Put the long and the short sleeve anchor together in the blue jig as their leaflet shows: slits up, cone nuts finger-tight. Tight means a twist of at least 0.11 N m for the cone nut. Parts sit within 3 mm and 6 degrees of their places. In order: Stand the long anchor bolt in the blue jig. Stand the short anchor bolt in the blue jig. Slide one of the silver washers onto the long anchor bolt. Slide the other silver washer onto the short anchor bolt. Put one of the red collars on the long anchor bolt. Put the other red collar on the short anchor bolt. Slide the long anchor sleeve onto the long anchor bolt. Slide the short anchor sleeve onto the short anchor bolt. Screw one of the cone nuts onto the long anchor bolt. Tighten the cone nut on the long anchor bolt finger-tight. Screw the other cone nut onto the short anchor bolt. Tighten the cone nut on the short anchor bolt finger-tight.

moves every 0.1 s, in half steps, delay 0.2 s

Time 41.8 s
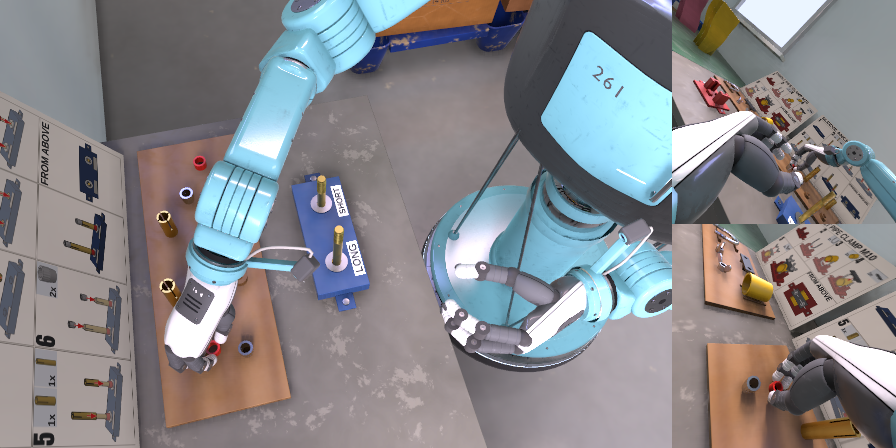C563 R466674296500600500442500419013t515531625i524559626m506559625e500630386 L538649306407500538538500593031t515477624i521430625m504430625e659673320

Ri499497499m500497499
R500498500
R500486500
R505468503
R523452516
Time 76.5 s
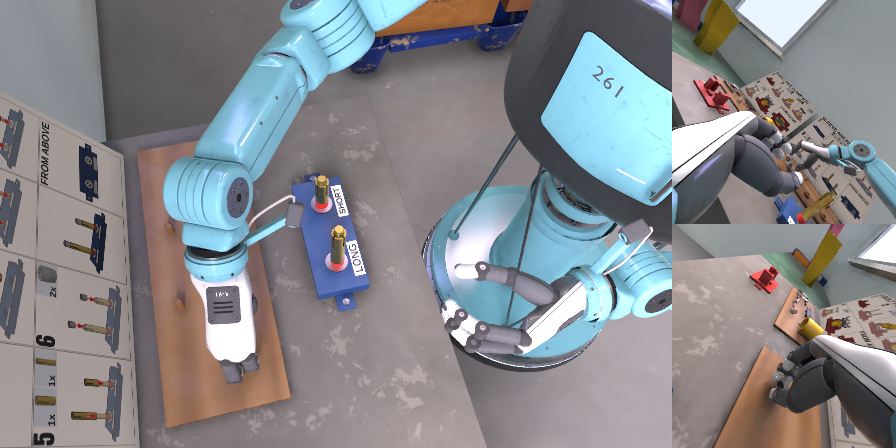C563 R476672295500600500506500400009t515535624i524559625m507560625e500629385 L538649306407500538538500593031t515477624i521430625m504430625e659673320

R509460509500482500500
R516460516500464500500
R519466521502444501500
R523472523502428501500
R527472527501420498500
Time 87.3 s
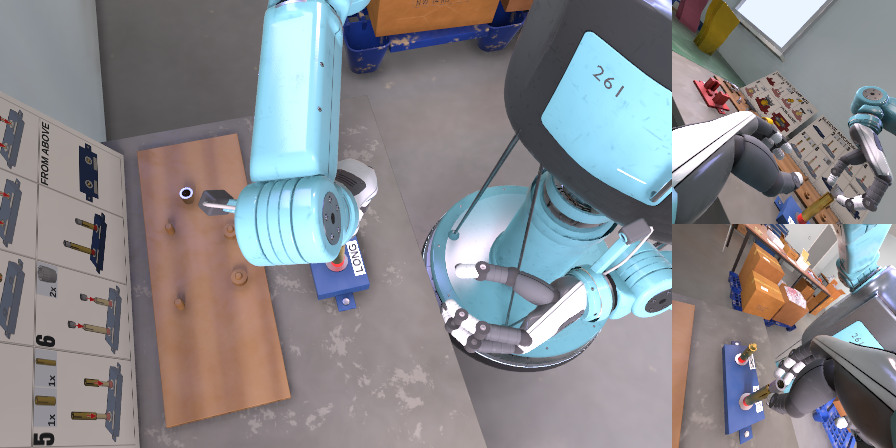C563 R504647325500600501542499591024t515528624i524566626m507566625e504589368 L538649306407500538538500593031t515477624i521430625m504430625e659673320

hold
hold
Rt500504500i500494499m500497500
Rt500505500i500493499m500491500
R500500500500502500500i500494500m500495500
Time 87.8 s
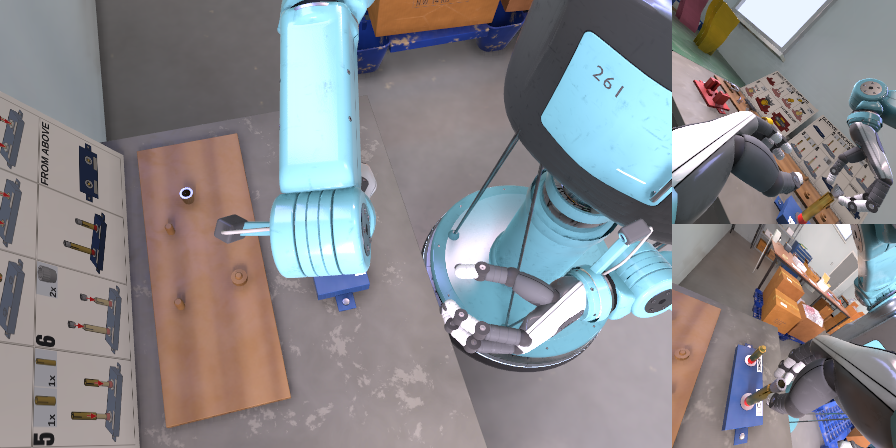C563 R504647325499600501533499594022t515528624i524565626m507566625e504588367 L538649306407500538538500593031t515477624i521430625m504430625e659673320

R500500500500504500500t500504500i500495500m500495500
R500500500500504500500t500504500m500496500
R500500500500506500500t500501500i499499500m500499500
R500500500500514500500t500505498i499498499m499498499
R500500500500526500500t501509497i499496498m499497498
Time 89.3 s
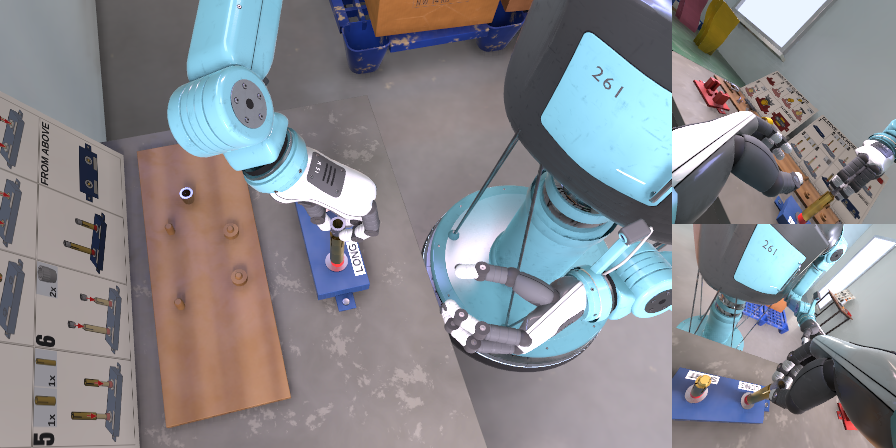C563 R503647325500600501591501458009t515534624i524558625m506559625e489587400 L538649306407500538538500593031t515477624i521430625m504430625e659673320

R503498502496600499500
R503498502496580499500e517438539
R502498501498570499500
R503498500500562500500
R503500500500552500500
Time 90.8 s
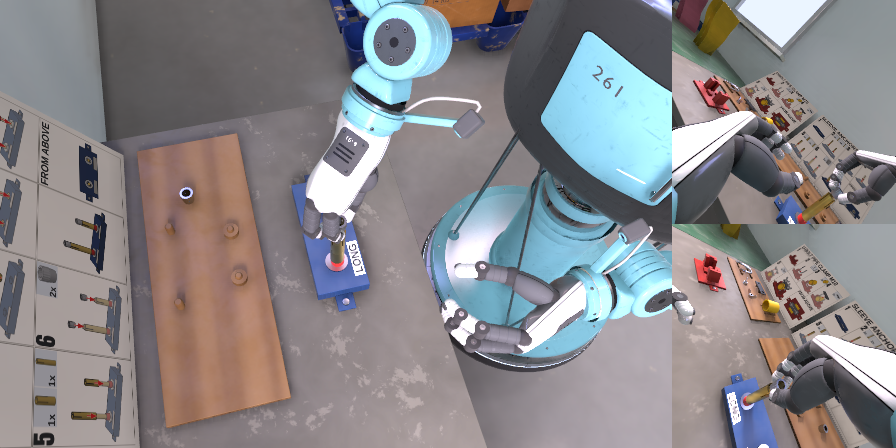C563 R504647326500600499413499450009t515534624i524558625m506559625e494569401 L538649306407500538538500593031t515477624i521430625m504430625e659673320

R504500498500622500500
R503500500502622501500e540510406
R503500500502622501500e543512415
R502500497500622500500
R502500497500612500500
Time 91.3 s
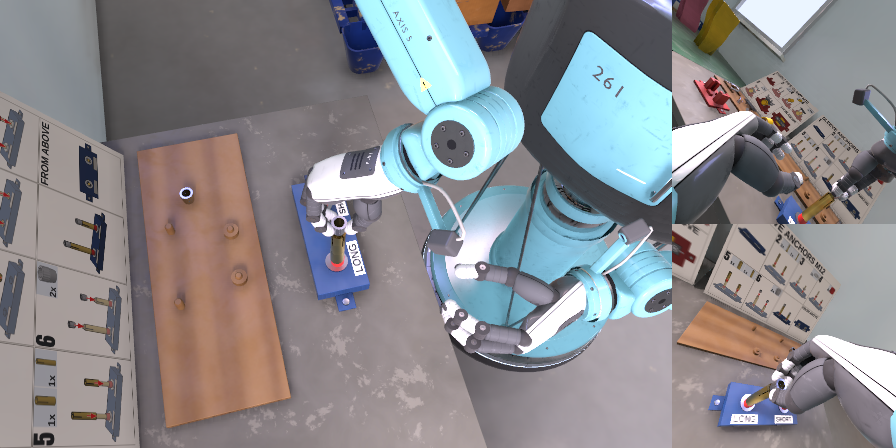C563 R504647325498600500411499546009t515534624i524558625m506559625e504570376 L538649306407500538538500593031t515477624i521430625m504430625e659673320

R501500498501590498500e517522466
R500500500501560498500
R500500500500528500500
hold
hold
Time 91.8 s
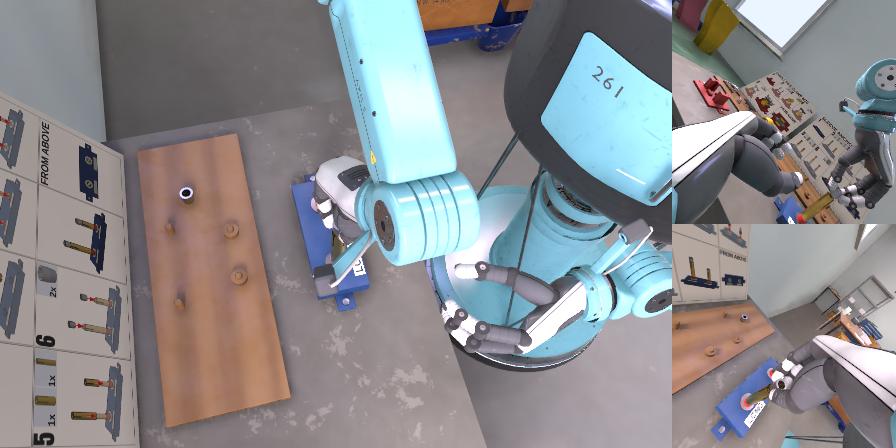C563 R504647325499600501461499592009t515534624i524558625m506559625e508576367 L538649306407500538538500593031t515477624i521430625m504430625e659673320

Rt502507498m500496498
R500498500500498500500t501503499i499498499m500498499
R500498500500490500500t500499500i500501500m500501500
R500498500500476500500t500499500
R500498500498452499500t500499500i500502500m500502500
R500500500498426499500t500498500i500502500m500503500e492470529
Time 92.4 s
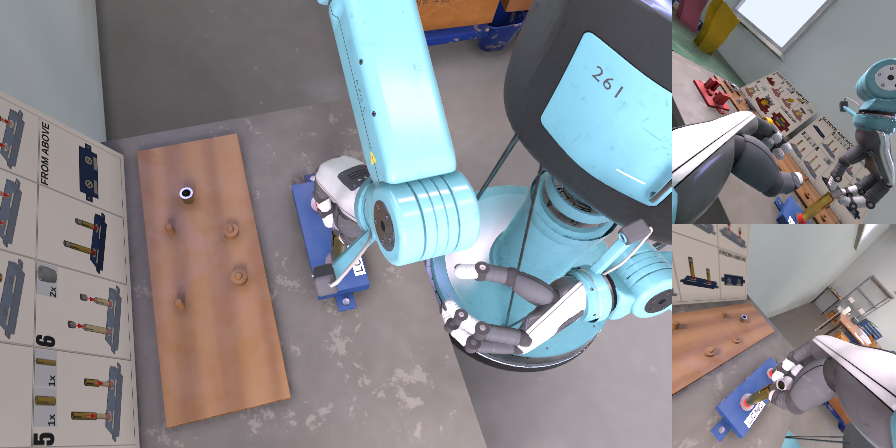C563 R504647325499600501454499589012t515533624i524559625m506560625e507575368 L538649306407500538538500593031t515477624i521430625m504430625e659673320

R500498500500406500500t500495500i500506500m500506500
R500498500500396500500t500495500m500506500
R499500502501390498500t500497500m500504500e474472565
R500500503500390500500m500501500
R500500503500390500500
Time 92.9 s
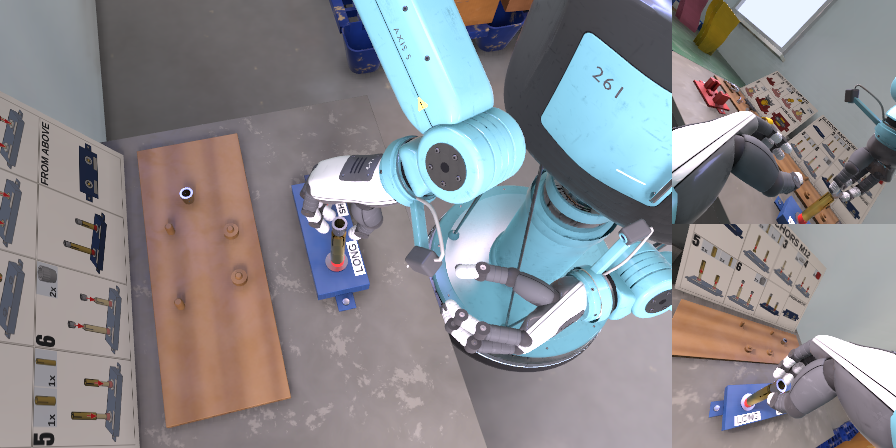C563 R504647325500600500403500524024t515528624i524566625m506566625e503567379 L538649306407500538538500593031t515477624i521430625m504430625e659673320

R500500500500390500500e465496593
R499500502500390500500
R500498503500390500500
R499500502498398499500e470542597
R496500499500404497500
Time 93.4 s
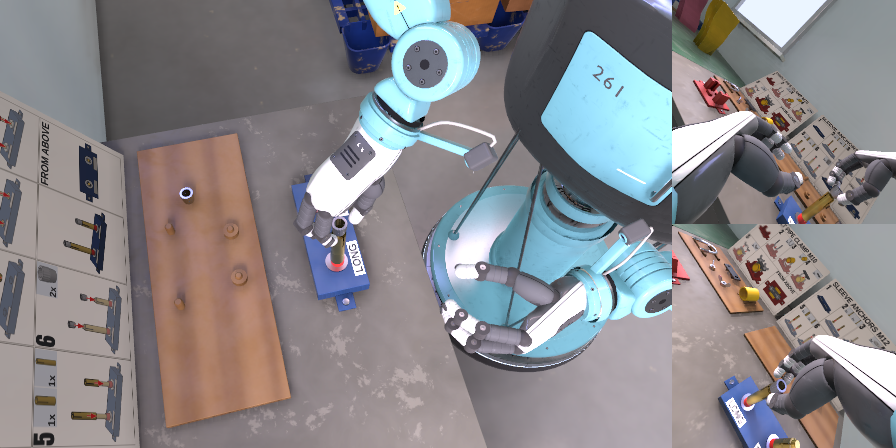C563 R505647325499600501429500430024t515527624i524566625m506566625e494568404 L538649306407500538538500593031t515477624i521430625m504430625e659673320

R494502501501414498500
R496498499500426500500
R496498499498434499500
R495500497498436499500e486544517
R497500498500434500500e480572510
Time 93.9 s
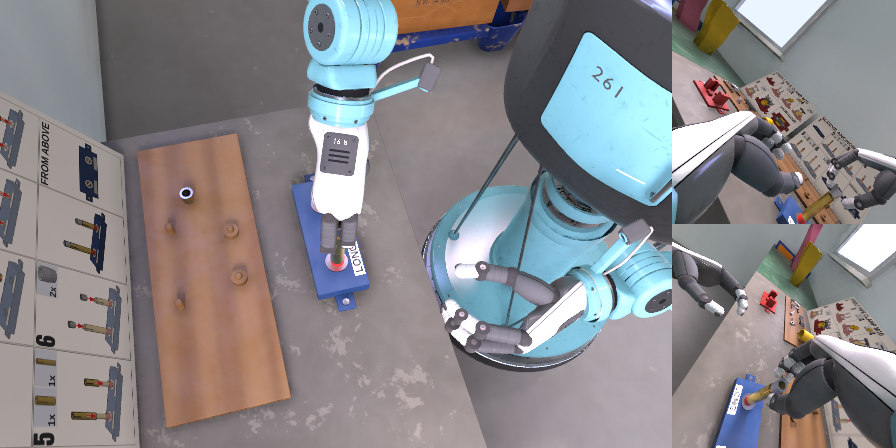C563 R504647326500600501497501400024t515527624i524566625m506566625e491573416 L538649306407500538538500593031t515477624i521430625m504430625e659673320

R497502500500430500500e481582499
R498502499500424500500e486578482
R498500499500412500500
R500500500500398500500
R501500498499392502500
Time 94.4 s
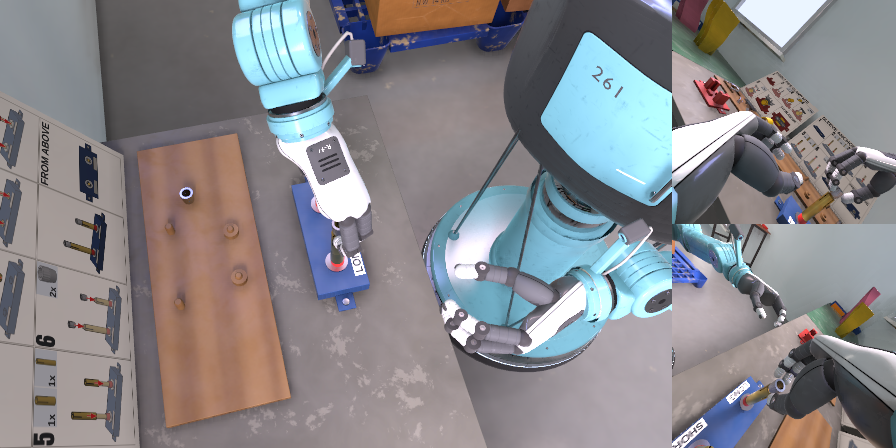C563 R504647325500600501560500420024t515527624i524566625m506566625e487592413 L538649306407500538538500593031t515477624i521430625m504430625e659673320

R501502498499388502500e513512399
R501502498502388501500
R501500498500388503500e531494387
R501502498500388503500
R498500499502388504500e545486402
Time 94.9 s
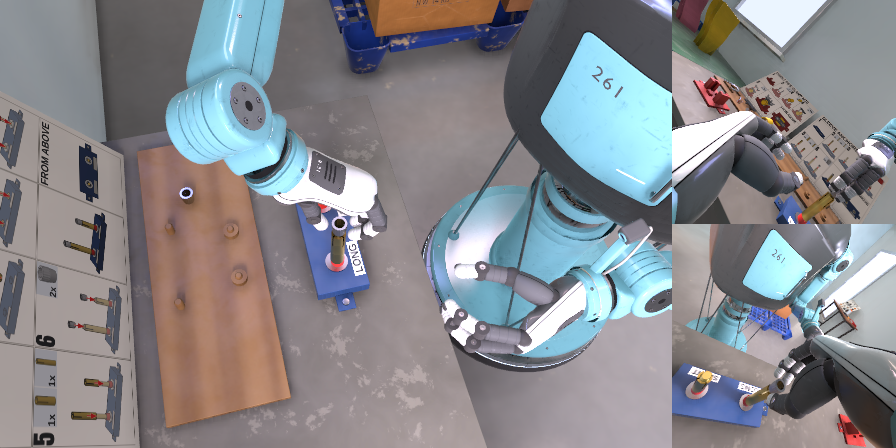C563 R504647325501600499600499508024t515527624i524566625m506566625e492596388 L538649306407500538538500593031t515477624i521430625m504430625e659673320

R501500498502388504500e548470416
R500498497501390506500e545456434
R498498499501406506500
R497500500500428503500
R497500500500460503500e510488490
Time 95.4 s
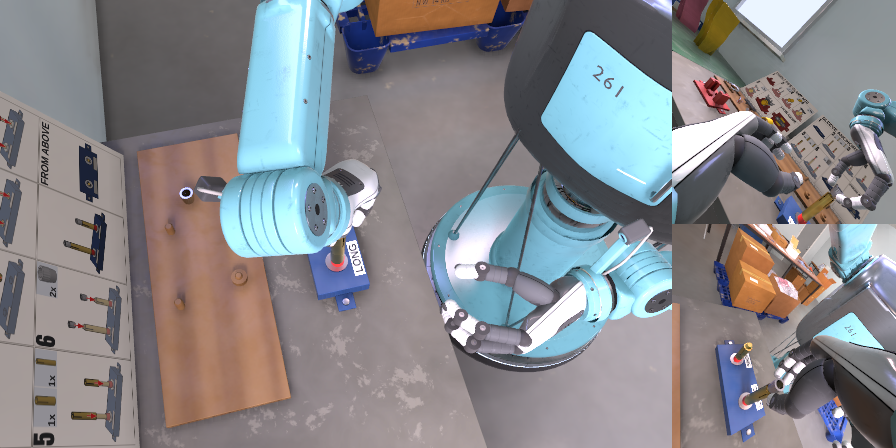C563 R504647325501600500543500590024t515527624i524566625m506566625e502590369 L538649306407500538538500593031t515477624i521430625m504430625e659673320

R500500500500486503500
hold
hold
Rt500502500i499497500m500498500
Rt500508500i499495500m500495500
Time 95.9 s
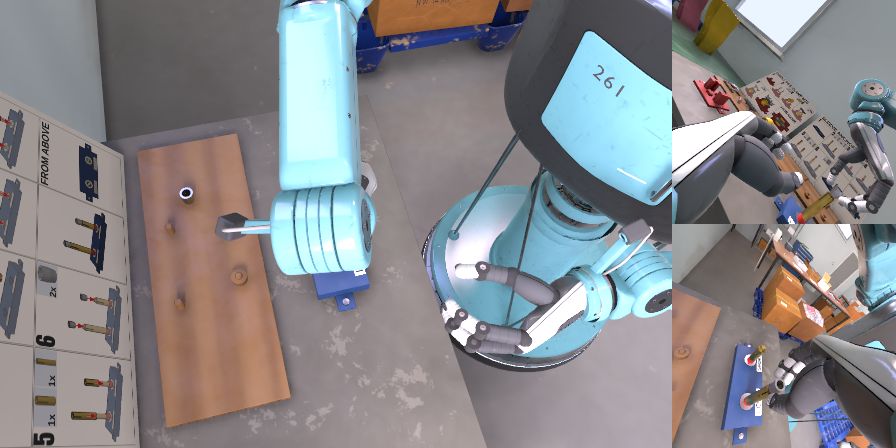C563 R504647325500600500533500595024t515527624i524566625m506566625e503589368 L538649306407500538538500593031t515477624i521430625m504430625e659672320

R500498500500502500500t500505500i500495500
Rt500504500i500495500m500495500
R498500499500504500500t500504500i500495500m500495500
R500500500500506500500i500499500m500495500
R500500500500514500500t501502499i500498499m500500499
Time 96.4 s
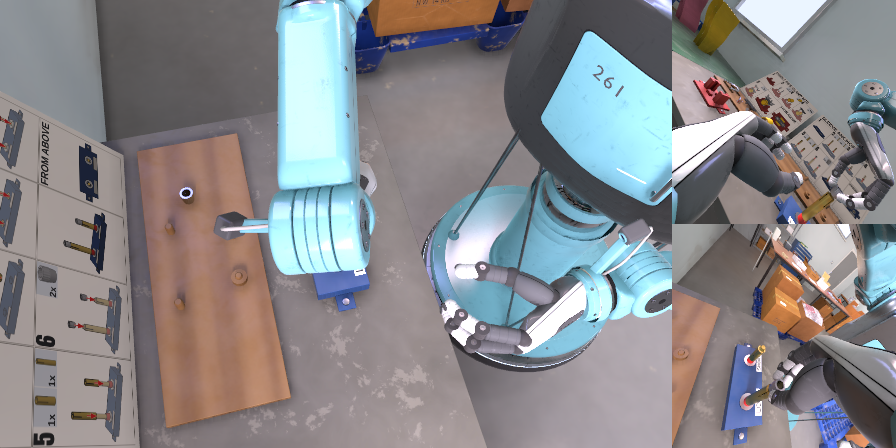C563 R504646325500600500535500594012t515533625i524560626m506559625e503589368 L538649306407500538538500593031t515477624i521430625m504430625e659672320

R500502500500526500500t501506497i499497498m500499498
R500502500500550500500i499496498
R497500500498572499500t501507498i499495499m500497499e479506529
R497500500498594499500
R497500500500612500500t502507499m500496499e460500570
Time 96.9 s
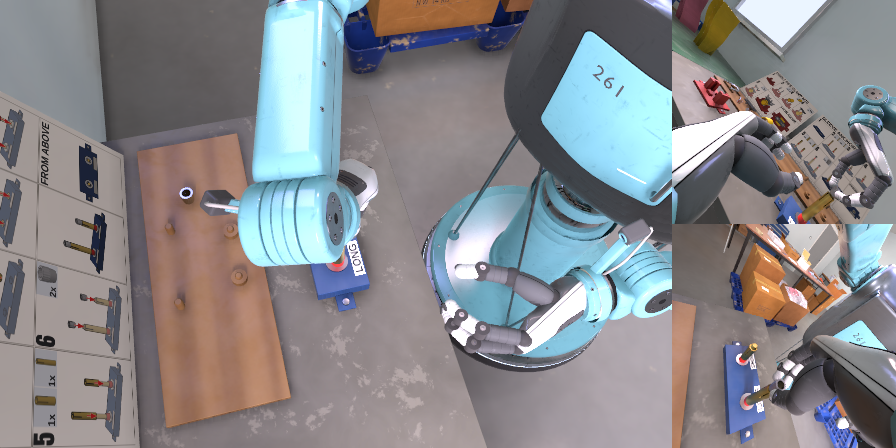C563 R504647325500600500571500570010t514534623i524559625m507559625e501590371 L538649306407500538538500593031t515477624i521430625m504430625e659673320

R499500502498620499500t502508498
R499500502498620499500t502509498i499495499e456492606
R499500502498620499500t502510497i499494498
R497500500498620499500m499496499e475482615
R499500502497622498500e486472613
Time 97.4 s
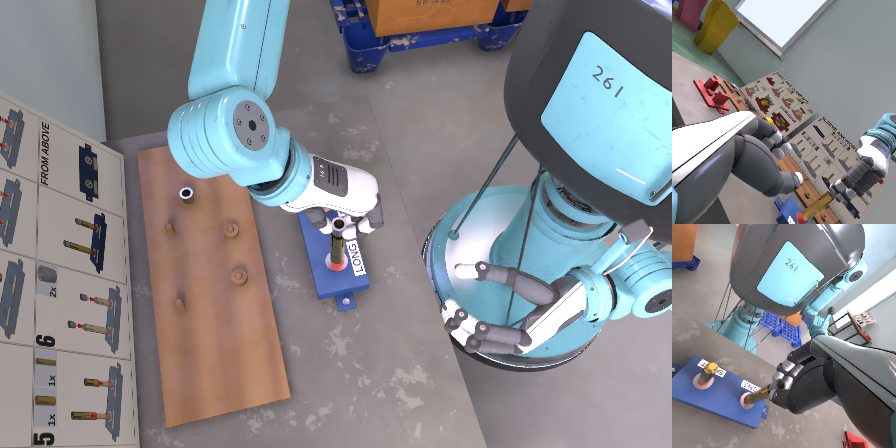C563 R503647325499600500595501469009t514535624i524559626m507559625e490589395 L538649306407500538538500593031t515477624i521430625m504430625e659673320

R500500503497618498500
R500500503497600498500e507448566
R502498501498582499500
R502500501498574499500
R503500500498566499500
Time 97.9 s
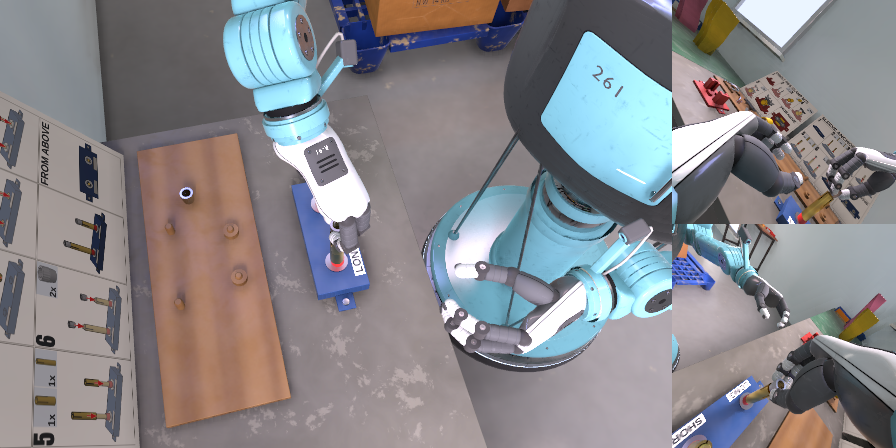C563 R503647325500600500539500408009t514535624i524559626m506559625e490577415 L538649306407500538538500593031t515477624i521430625m504430625e659672320

R502500501500556500500
R502500501500550500500e530440475
R502500501501548498500e510480493
R502500501501550498500e490518503
R500500500500568500500e476548503
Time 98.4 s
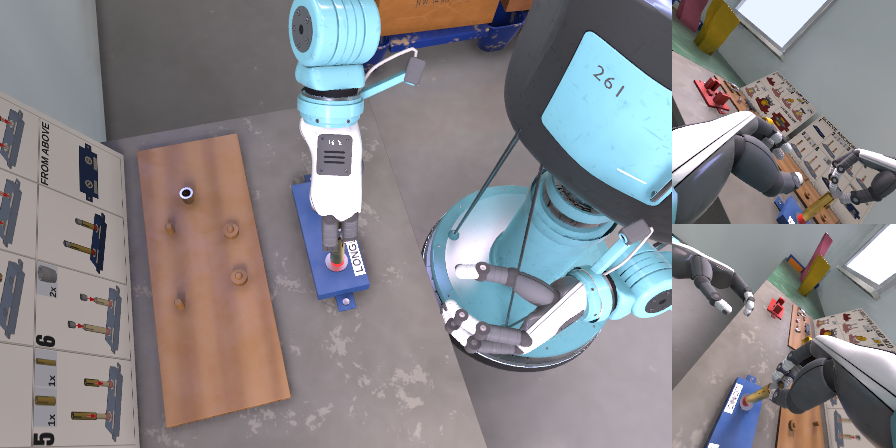C563 R504647325500600500484500401009t514535624i524559626m506559625e496562412 L538649306407500538538500593031t515477624i521430625m504430625e659673320

R500500500499592502500e475560477
R498500499497610500500
R500500497498616499500
R501500498500620500500e527486389
R503500500500622500500t503509498i498494498m500496498
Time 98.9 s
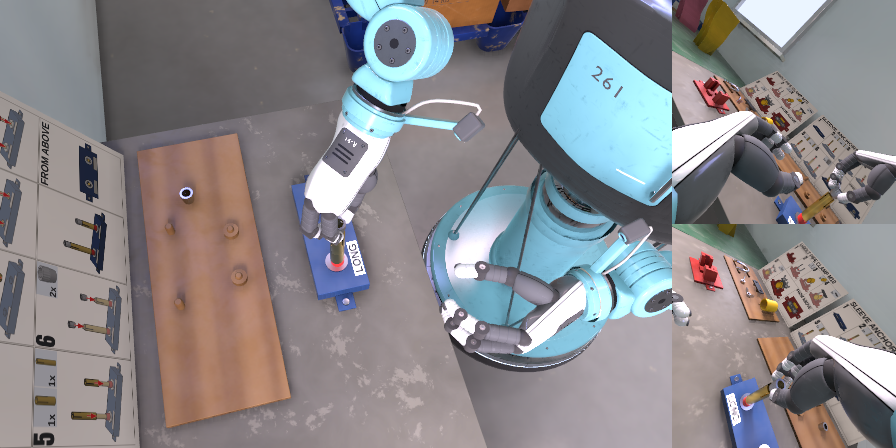C563 R504647325500600499418500442009t514535624i525559626m506559625e493571401 L538649306407500538538500593031t515477624i521430625m504430625e659673320

R503500500502622501500e539502393
R503500500501622498500e545502402
R504500498501622498500
R501500498501622498500
R501500498501608498500e519532452
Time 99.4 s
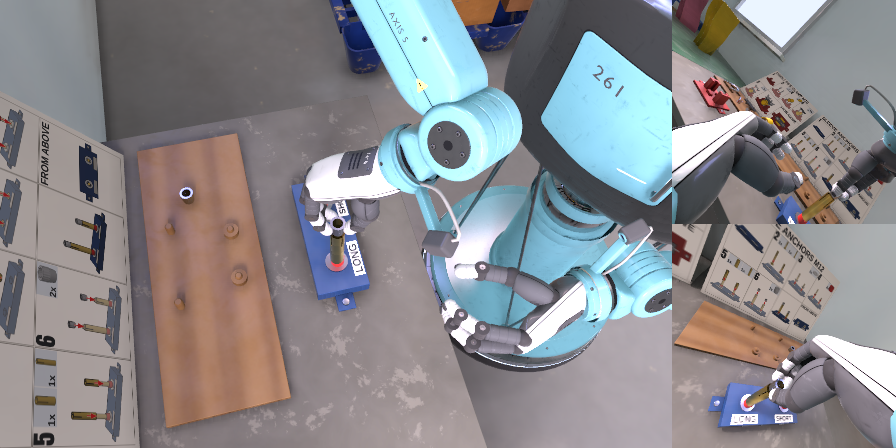C563 R504647325500600499412500548009t515535624i524559626m506558625e503572376 L538649306407500538538500593031t515477624i521430625m504430625e659672320

R501500498500586500500e518518464
R501500498502556501500e517504476
R500500500500526500500
hold
hold
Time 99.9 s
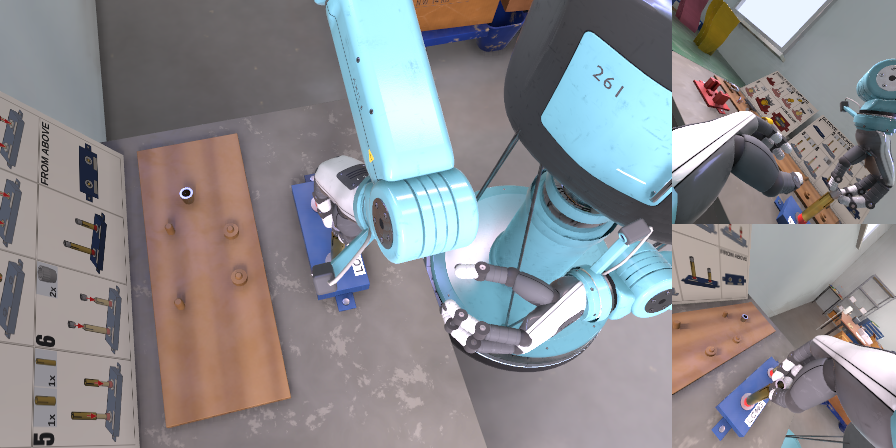C563 R504647325500600500461500592009t515535624i524559626m506558625e507576368 L538649306407500538538500593031t515477624i521430625m504430625e659672320

hold
Rt501505499i499497499m500498499
R500500500500498500500t499500500i500499500m500499500
R500500500500490500500t500499500i500501500m500501500
R500500500500476500500t500499500i500502500m500502500
R500500500500452500500t500498500i500502500m500503500
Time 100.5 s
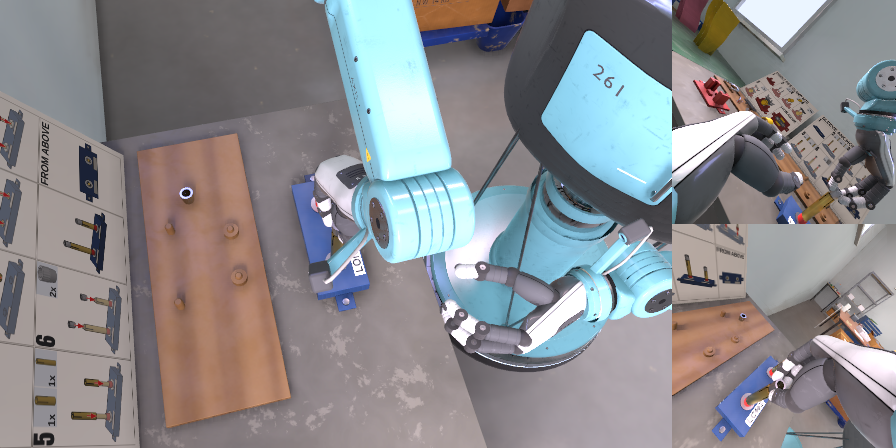C563 R504647325500600500458500591011t515533625i524560626m506558625e507576368 L538649306407500538538500593031t515477624i521430625m504430625e659672320

R500500500500428500500t500497500i500503500m500503500e496474519
R500500500502406501500t500495500i500505500m500506500
R500500500500394500500
R500500500500390500500
R500500500500390500500e472480571
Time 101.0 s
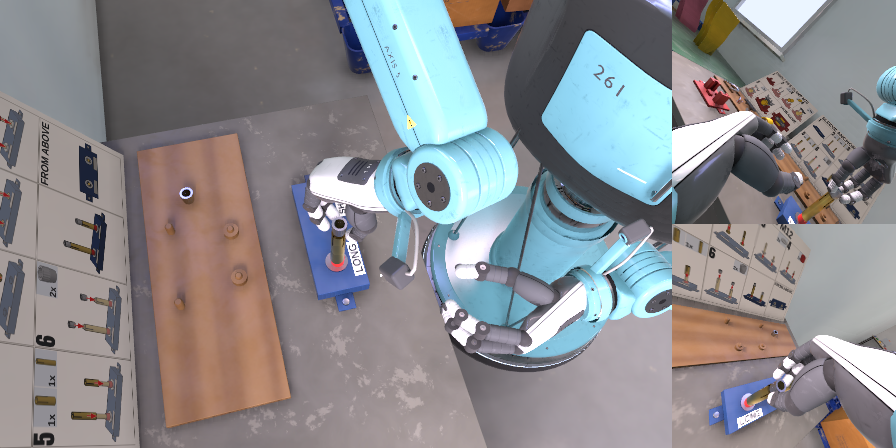C563 R504647325500600500410500543022t515528625i524565626m506565625e504570376 L538649306407500538538500593031t515477624i521430625m504430625e659672320

R500500503500390500500
R500500503500390500500e467494594
R499500502500390500500
R499500502501392498500
R497500500501398498500e470538597
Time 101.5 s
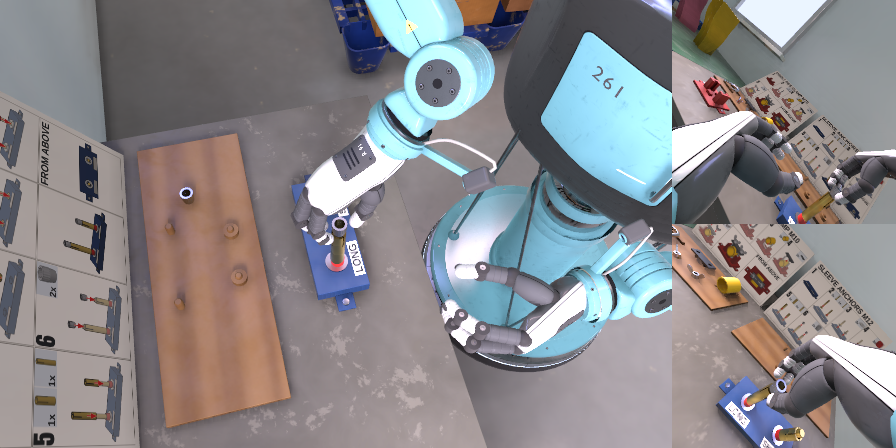C563 R504647325499600501422500437024t515527625i524566626m506566625e496567398 L538649306407500538538500593031t515477624i521430625m504430625e659673320

R497500500498404499500
R497500500498414499500
R496500499500426497500
R494500498500434500500
R496500499500436500500e487544515
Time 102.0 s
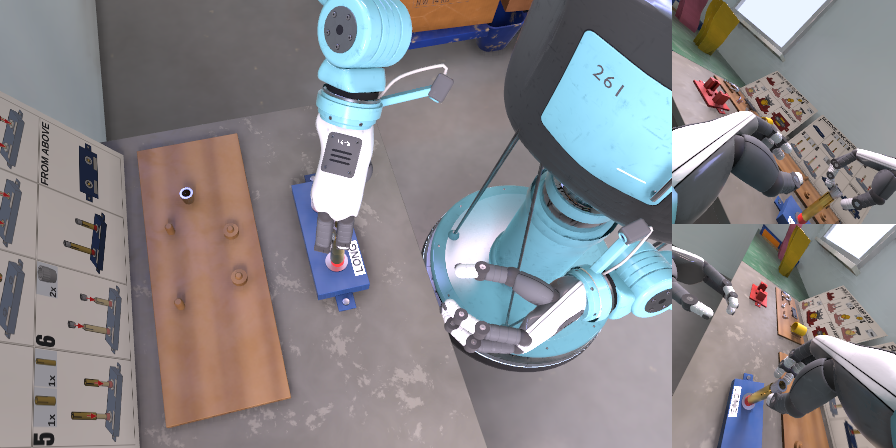C563 R504647325500600501485501401024t515527625i524566626m506566625e491573415 L538649306407500538538500593031t515477624i521430625m504430625e659672320

R498500499500432500500e480576510
R497502500500428500500e482582502
R498500499500424500500e487572483
R498500499500412500500
R498502499500400500500
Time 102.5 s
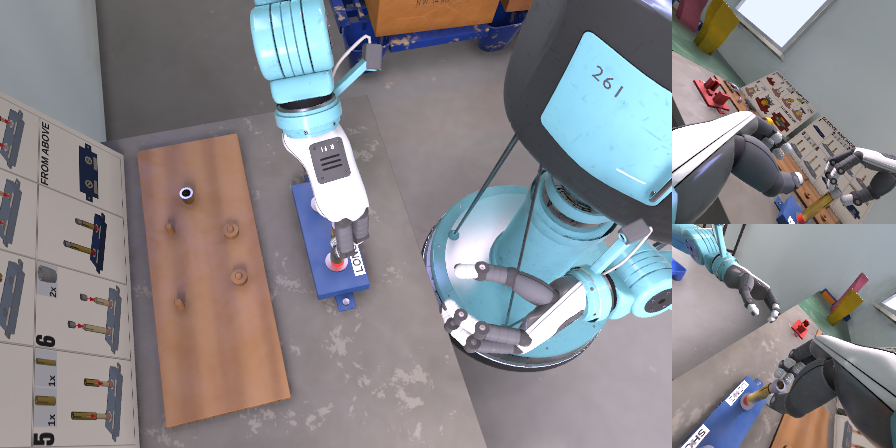C563 R504647325500600501553501415024t515527625i524566626m506566625e488589416 L538649306407500538538500593031t515477624i521430625m504430625e659673320

R501500498500392500500
R501500498500390500500e513514399
R501500498502388501500
R501502498502388501500e533494388
R501502498500388503500
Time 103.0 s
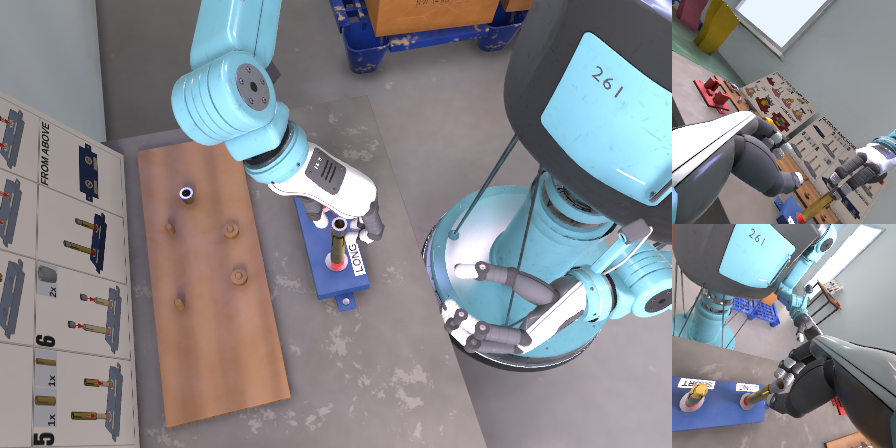C563 R503647325501600500599499488024t515527625i524566626m506566625e490597393 L538649306407500538538500593031t515477624i521430625m504430625e659673320

R500500497500388503500e546486405
R501500498502388504500e548470416
R500498497501390506500e545454437
R498498499501406506500
R497498500502428504500
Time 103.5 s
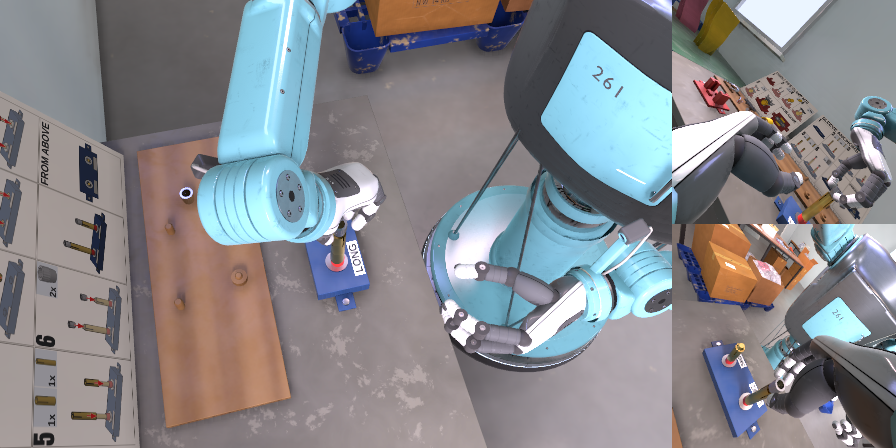C563 R504647325501600500555500583024t515527625i524566626m506566625e501591371 L538649306407500538538500593031t515477624i521430625m504430625e659673320

R497500500500458503500
hold
R500500500
hold
Rt500504500i500496500m500498501
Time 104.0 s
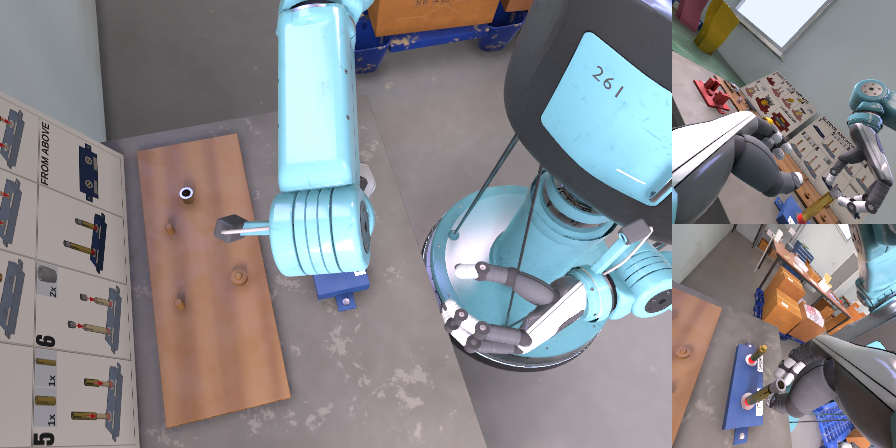C563 R504647325500600500532500595024t515527625i524566626m506566625e503590368 L538649306407500538538500593031t515477624i521430625m504430625e659673320

Rt500507500i500494500m500492501
R500500500500502500500i500493500m500495500
Rt500506499i500493499m500494499
R500500500500502500500t500502499i500498499m500498499
R500500500500504500500t501505499i499497499m500497499
R500500500500506500500t501509497i499496498m500496498
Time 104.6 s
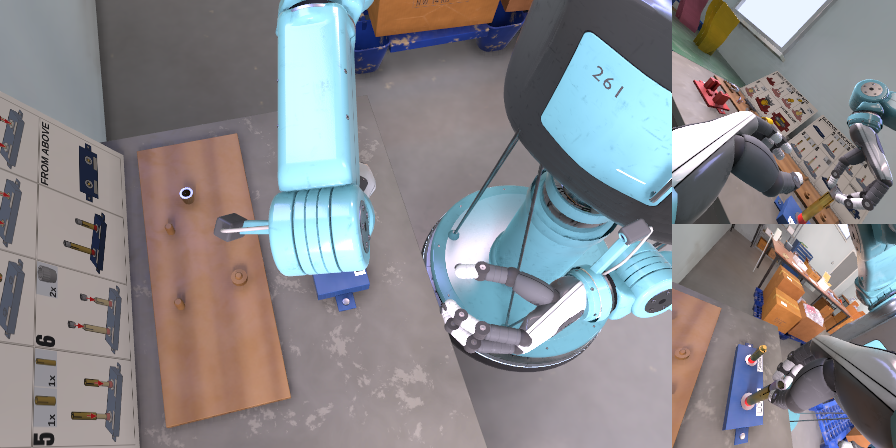C563 R504647325500600500533500594011t515534625i524559626m506560626e503590368 L538649306407500538538500593031t515477624i521430625m504430625e659673320

R500500500500514500500t501511497m500495498
R500500500500526500500i499495499m500494498e497498505
R500500500500550500500i499495499
R499500502500572500500t502506498i499496499m500496498
R499500502498590499500e470506545
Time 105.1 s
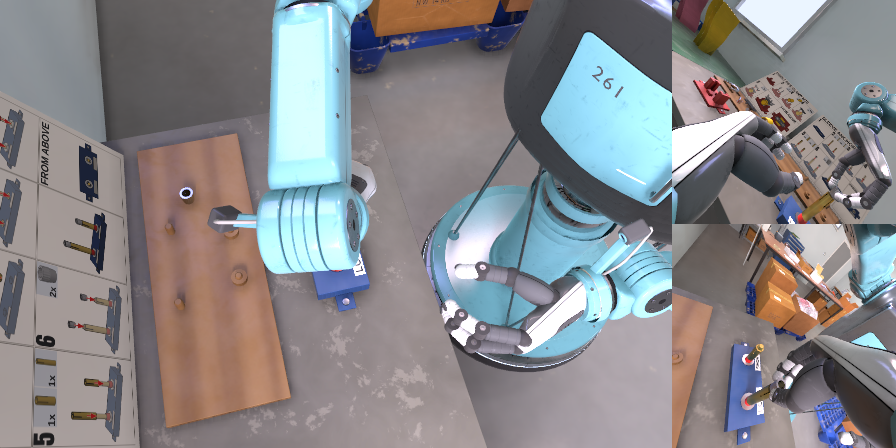C563 R504647325499600500547500588009t514535624i524559625m506559625e502590369 L538649306407500538538500593031t515477624i521430625m504430625e659673320

R499500502498604499500t502507498
R498500503498610499500t501509498m500496499e457494580
R498500503498610499500t501510497m500495498
R499500502498610499500i499495498
R500500503498612499500t502510497e472484608
